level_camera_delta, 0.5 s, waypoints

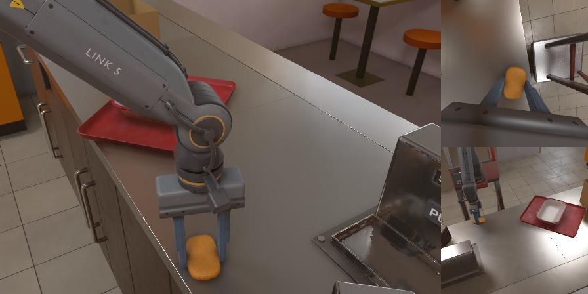R -27 537 464, 0 100 0, -98 0 -19, 55. Camera 550, 0 56 83, 100 -1 0

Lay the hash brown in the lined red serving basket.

R500467500500500500499
